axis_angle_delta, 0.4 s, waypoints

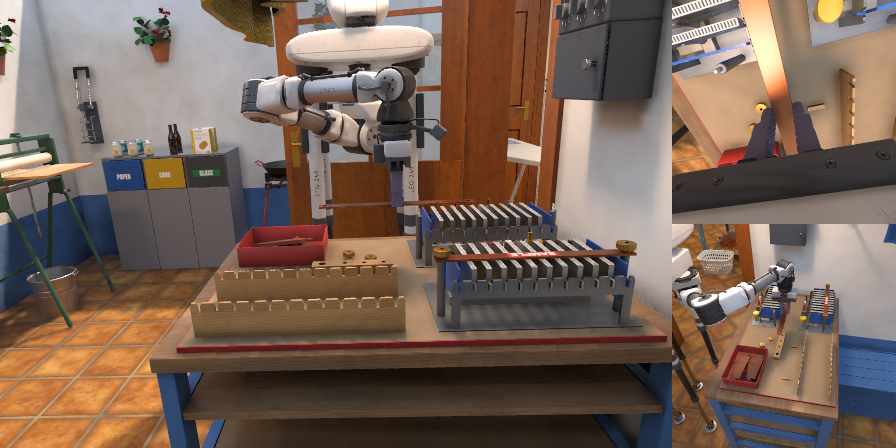R 687 64 174, 0 0 -100, 100 1 0, 21. Base. Camera 1578 -3 391, -96 -6 -29, -5 100 -5

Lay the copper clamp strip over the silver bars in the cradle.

position: -4.9 14.1 0.1; rotation: 0.90 0.23 0.38 0.2; gripper: 0.0
base: 0.0 0.0 0.0
